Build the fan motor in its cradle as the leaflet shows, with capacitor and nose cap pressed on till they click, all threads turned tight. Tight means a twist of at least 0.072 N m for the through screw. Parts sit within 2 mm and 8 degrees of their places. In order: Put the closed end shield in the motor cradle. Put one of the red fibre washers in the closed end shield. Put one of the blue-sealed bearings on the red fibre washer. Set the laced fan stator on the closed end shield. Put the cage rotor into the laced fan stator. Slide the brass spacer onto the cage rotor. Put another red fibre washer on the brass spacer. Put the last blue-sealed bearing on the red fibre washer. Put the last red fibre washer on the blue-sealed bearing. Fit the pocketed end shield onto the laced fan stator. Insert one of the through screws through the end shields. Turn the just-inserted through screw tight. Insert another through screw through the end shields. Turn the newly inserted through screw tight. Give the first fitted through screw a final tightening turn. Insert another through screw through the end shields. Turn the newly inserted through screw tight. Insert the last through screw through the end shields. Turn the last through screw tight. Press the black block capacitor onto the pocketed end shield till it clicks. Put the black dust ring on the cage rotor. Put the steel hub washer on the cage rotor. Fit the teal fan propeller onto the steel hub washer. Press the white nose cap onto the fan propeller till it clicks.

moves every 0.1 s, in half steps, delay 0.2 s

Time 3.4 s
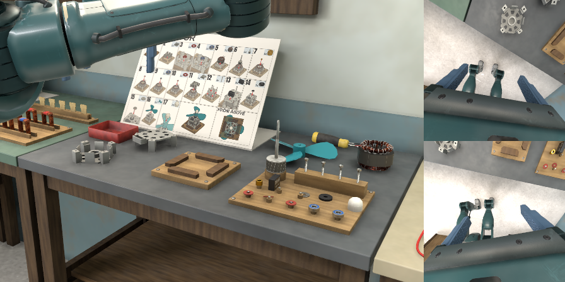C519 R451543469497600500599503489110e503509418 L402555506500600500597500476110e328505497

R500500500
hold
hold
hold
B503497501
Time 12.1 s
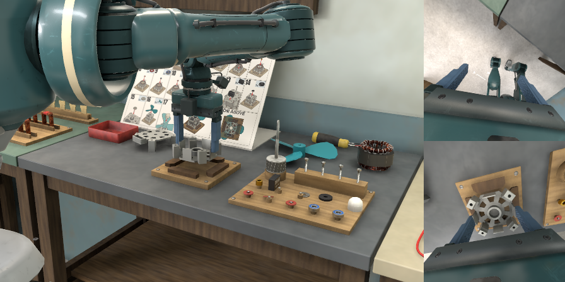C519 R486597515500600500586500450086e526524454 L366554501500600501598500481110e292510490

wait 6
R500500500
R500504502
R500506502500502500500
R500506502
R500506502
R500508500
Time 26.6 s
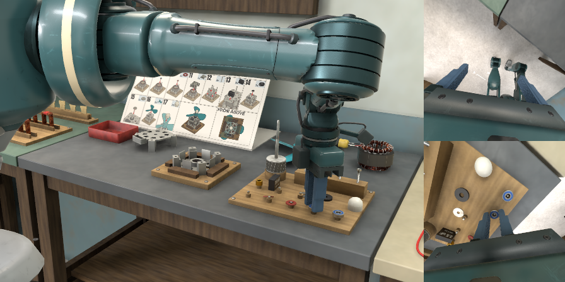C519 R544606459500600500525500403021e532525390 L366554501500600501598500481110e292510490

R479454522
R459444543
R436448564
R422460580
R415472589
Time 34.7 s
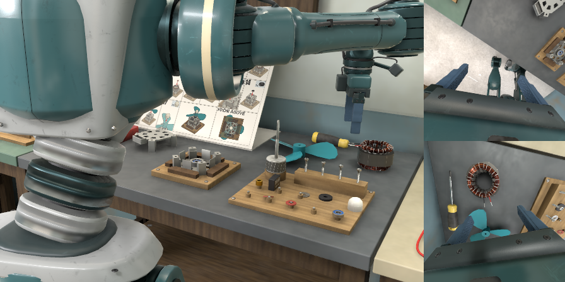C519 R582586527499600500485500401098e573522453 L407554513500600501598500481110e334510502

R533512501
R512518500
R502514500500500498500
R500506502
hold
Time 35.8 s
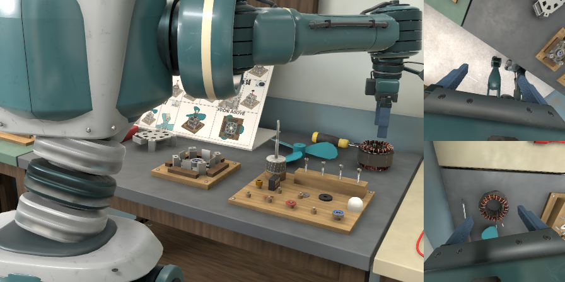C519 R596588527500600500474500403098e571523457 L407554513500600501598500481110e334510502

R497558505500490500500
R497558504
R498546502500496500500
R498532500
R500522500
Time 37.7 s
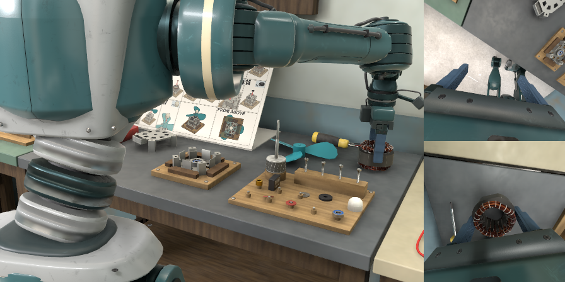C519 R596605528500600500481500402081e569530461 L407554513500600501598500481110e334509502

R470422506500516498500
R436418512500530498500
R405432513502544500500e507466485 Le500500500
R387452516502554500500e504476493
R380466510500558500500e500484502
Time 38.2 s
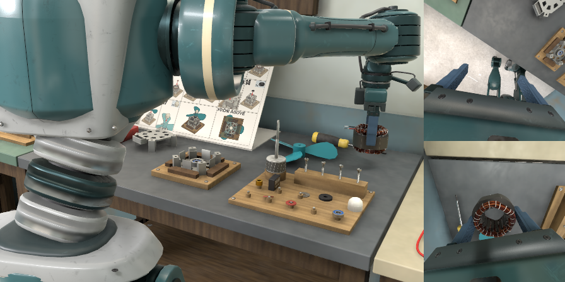C519 R589592529500600499469499405081e571525457 L408554513500600500598500481110e334509502

R376476507500560500500e496488509
R377482503502560500500e495490513
R376488499502562500500e492492517
R376490495500562500500e489492524
R375492491500562500500e486492530
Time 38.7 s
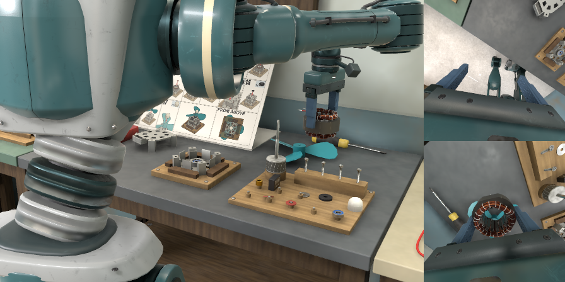C519 R558585531500600500425500433081e571521457 L408554513500600500598500481110e334509502

R376492489500562500500e483494535
R377496485502562500500e477496542
R378500479500560500500e475494544
R380502476500560500500e467496550
R383502474502560500500e465496550
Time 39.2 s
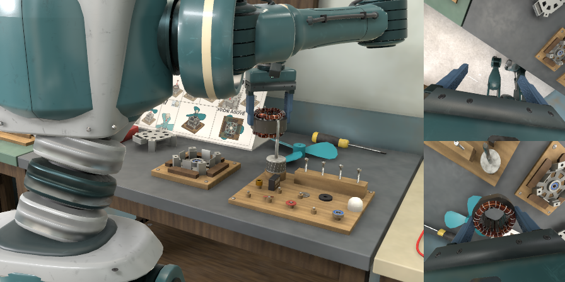C519 R525585527500600500401500484081e567519466 L408554513500600501598500481110e334509502

R384506468502560500500e458500555
R390506467500556500500e456502554
R410508471500546502500e460506545
R435508479500534502500e471506531
R464512487500520500500e480506520
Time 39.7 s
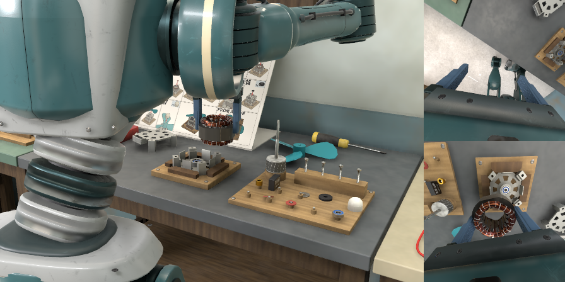C519 R495588519500600500407501537081e557519479 L408554513500600501598500481110e334509502

R487516493500508500500e492510509
Re500502500
R502498500
R500494500
hold
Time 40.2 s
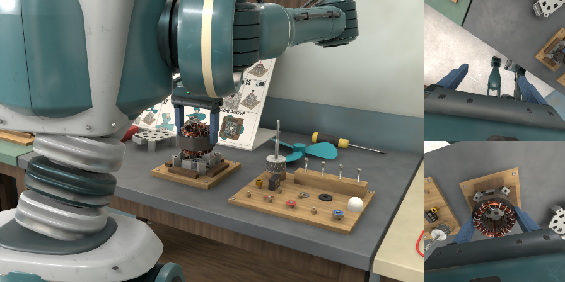C519 R486592516500600500414500552081e552521484 L408553513500600501598500481110e334509502

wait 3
R500496500
R498500500
R498504500500498500500
R498506500
R500506500
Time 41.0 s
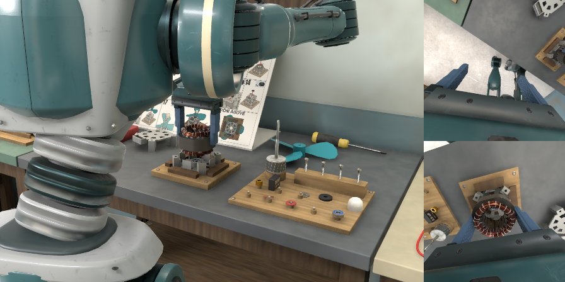C519 R486592516500600500414500551081e552522484 L408554513500600501598500481110e334509502

R500504500
R500504500
R500504498
R500506498
R500506498
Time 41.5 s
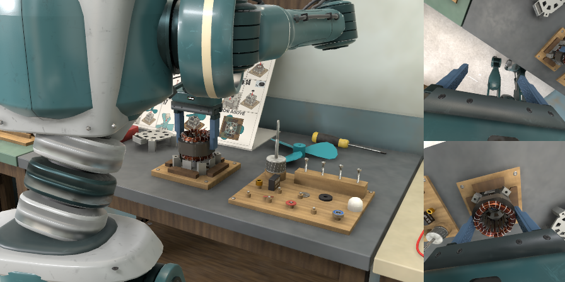C519 R486595516500600500414500551081e552523485 L408554513500600500598500481110e334509502

R500506500
R500504500
R500504500
R498504500
R498504500
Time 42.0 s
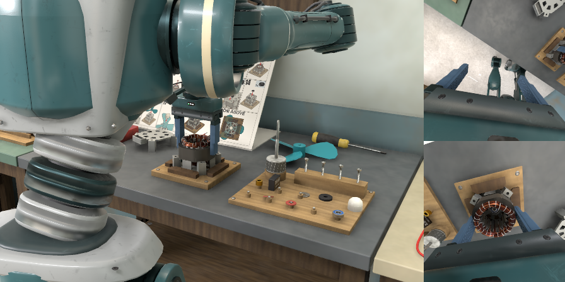C519 R486599516500600500414500551081e551525485 L408554513500600500598500481110e334509502

R500508500
R500494500
hold
R498494500
hold
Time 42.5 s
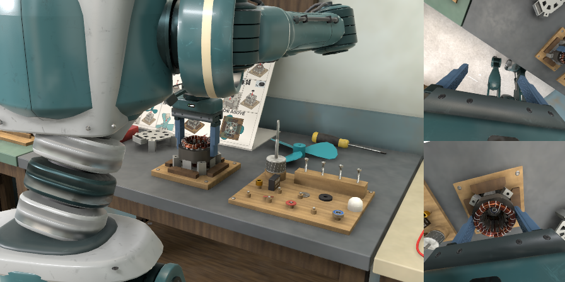C519 R486599516499600500414500551081e552525484 L407554513500600501598500481110e334509502

hold
hold
R498500500500500500510
hold
hold
hold
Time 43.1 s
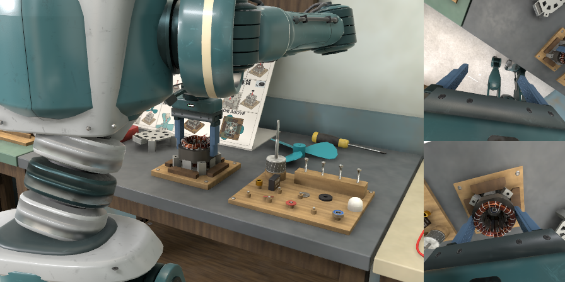C519 R486599516500600500414500551085e551525485 L408554513500600501598500481110e334509502

R502496498
R500486498
R502466500
R504442499
R519422496500500500483
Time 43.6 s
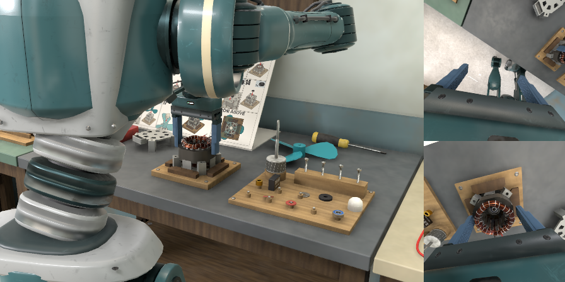C519 R486597516500600500414500551091e551525485 L407554513500600501598500481110e334509502

R541414488
R566418479500500500470
R585432472
R598448469498500500471
R603462468e554488405
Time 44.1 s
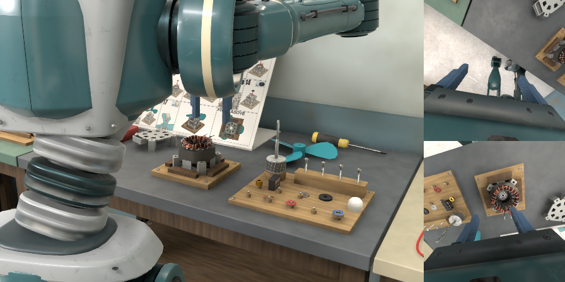C519 R496577513500600500414499551064e559516477 L407554513500600500598500481110e334509502

R604474468498500500471
R603484468
R592492472
R570500478
R546510487
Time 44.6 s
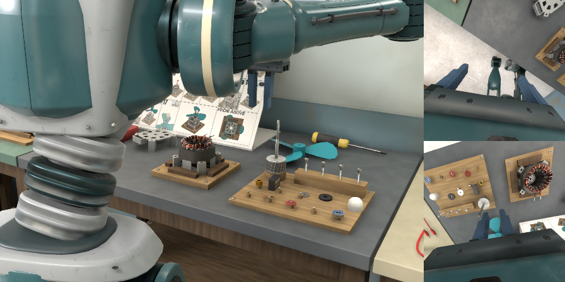C519 R523569505499600500414499551022e573514452 L407554513500600501598500481110e334509502

R520518494
R504518499
R500510500
hold
R500500500
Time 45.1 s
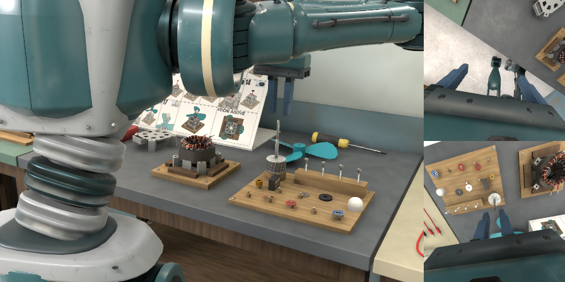C519 R531572503500600499414500551022e576517443 L407554513500600501598500481110e334509502

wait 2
R498508500
R498520500
R498536498
R498548498
R498546498
R498536500
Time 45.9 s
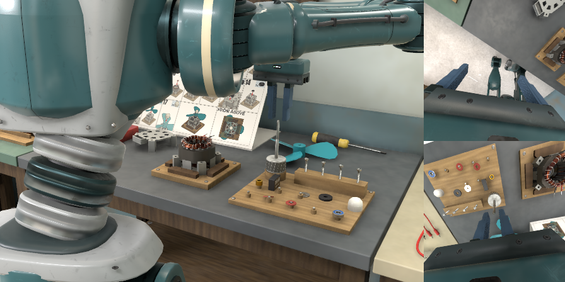C519 R531576503500600500414500551022e576518443 L407554513500600501598500481110e334509502

R500526500
R500518500
R500510500
hold
hold
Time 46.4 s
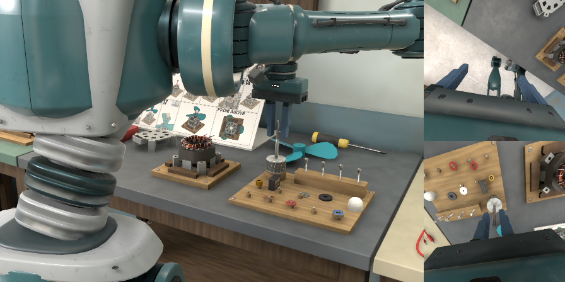C519 R531585502500600499414500551022e576521443 L407554513500600501598500481110e334509502

R500498500502500500478
hold
hold
hold
hold
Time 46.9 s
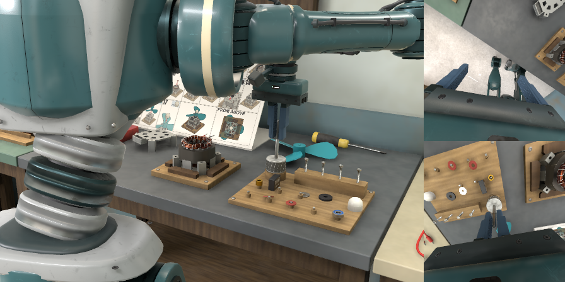C519 R531585502500600500414500551008e576521443 L407554513500600501598500481110e334509502

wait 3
R500488500
R500472500
R498446502e498476500
R493422503e497470504
R469412510
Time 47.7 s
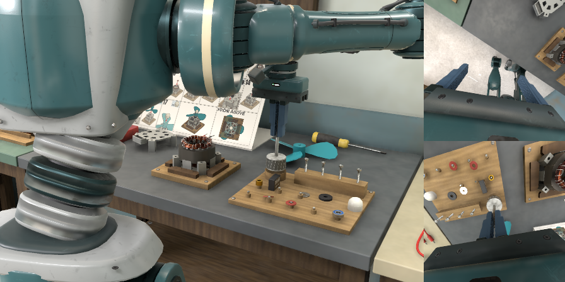C519 R531583502500600500414500551005e576520443 L408554513500600500598500481110e334509502

R443416519
R417428528
R401444533
R393464535
R390480537e441468598
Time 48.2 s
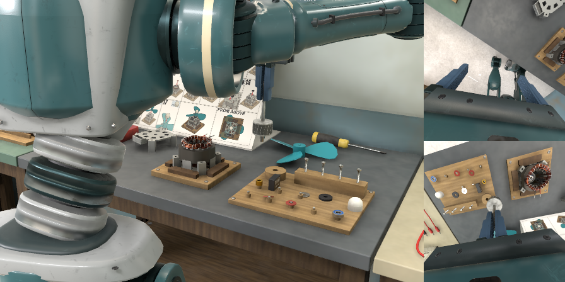C519 R520563506500600500414500551005e573512452 L408554513500600501598500481110e334509502

R390500537e434476595
R399520533
R428540522
R456550514
R482544507
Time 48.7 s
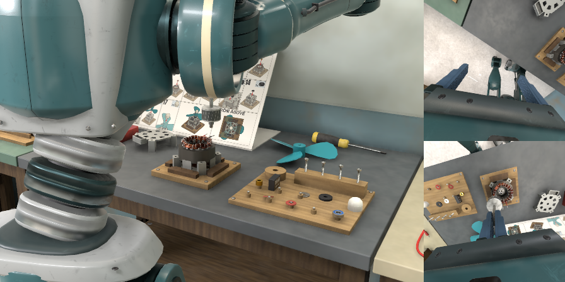C519 R491560514500600500414500551005e557506477 L407554513500600501598500481110e334509502

R496530501
R500514500
hold
hold
hold
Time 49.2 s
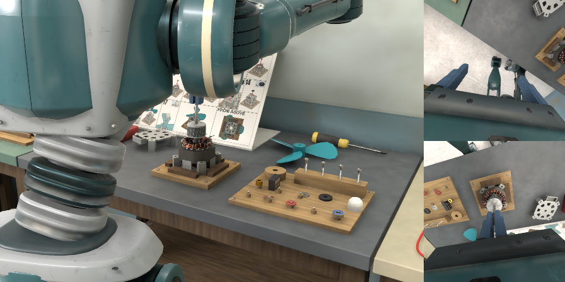C519 R486570516499600500414500551005e553510482 L408554513500600501598500481110e334509502

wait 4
R500502498
R500504498
R500504498
R500504500
R500508500
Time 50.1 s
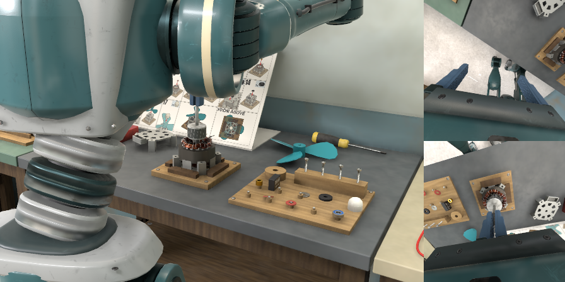C519 R486571516500600500414500551005e553511482 L407554513500600501598500481110e334509502

R500508500
R500508500
R500508500
R500508500
R500508498
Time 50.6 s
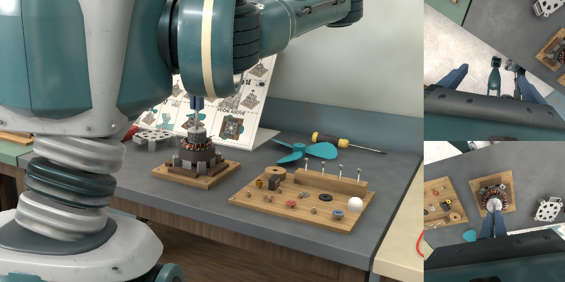C519 R486573516499600500414500551005e553512482 L407554513500600501598500481110e334509502

R500508498
R500508500
R500508500
R498508500
R500508500
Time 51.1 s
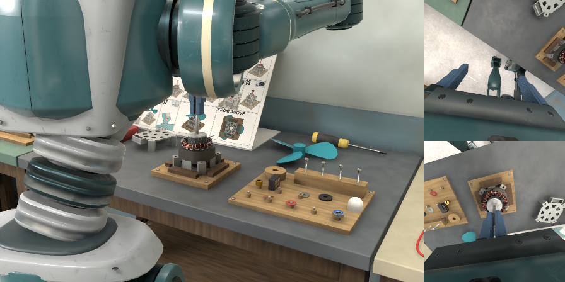C519 R486576516500600500414500551005e553513482 L407554513500600501598500481110e334509502

R500508500
R500508500
R500508498
R500508498
R500510498
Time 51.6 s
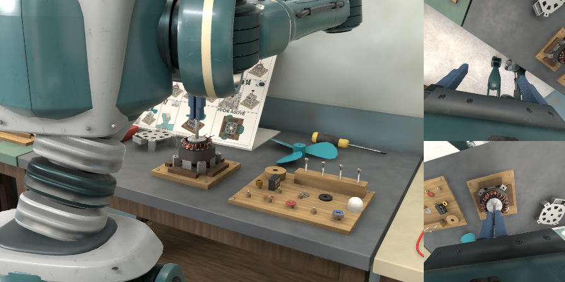C519 R486579516499600500414500551005e553515483 L407554513500600501598500481110e334509502

R500510500
R500508500
R500508500
R500508498
R500508498
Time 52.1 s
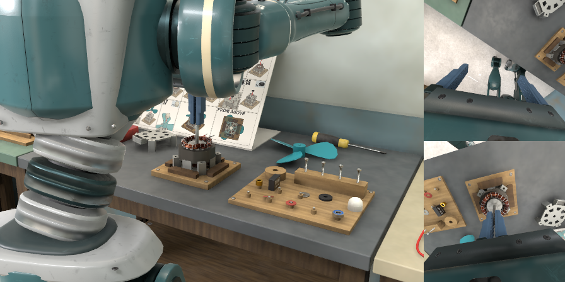C519 R486582516499600500414499551005e553516483 L407554513500600501598500481110e334509502

R500508500
R500510500
R500498500
hold
hold
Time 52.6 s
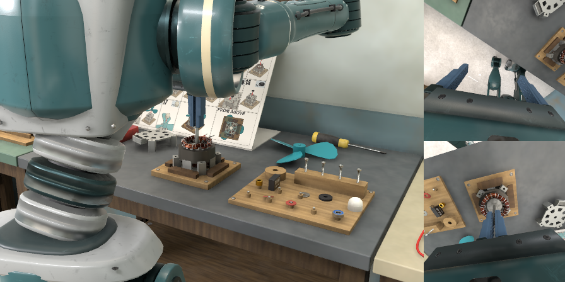C519 R486583516500600500414500551005e553517483 L407554513500600501598500481110e334509502

hold
hold
hold
R500500498500500500511
hold
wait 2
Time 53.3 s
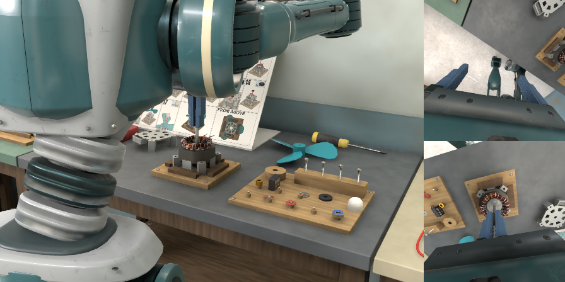C519 R486583516499600500414499551011e553517483 L407554513500600501598500481110e334509502

hold
R500492500
R500482500
R500466500
R500452500
R500442500
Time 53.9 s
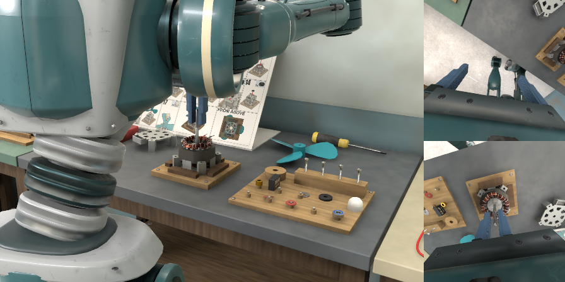C519 R486581515500600500414500551016e553516483 L407554513500600501598500481110e334509502

R498444500
R500456502
R500472502
R500486500
hold
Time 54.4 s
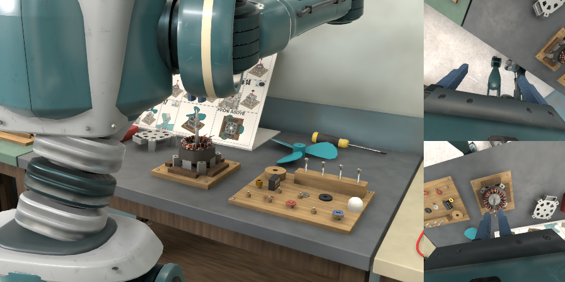C519 R486568516499600500414499551016e553510482 L407554513500600501598500481110e334509502

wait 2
B500501499
B501505496
B503512492
B505519488
B507525484
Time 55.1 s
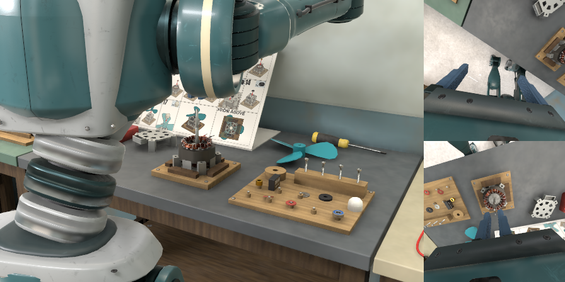C519 R486566515499600500414499551016e553510481 L407554513500600501598500480110e333509503

B508529481
B509532478
B510534477
B510535477
B509534477
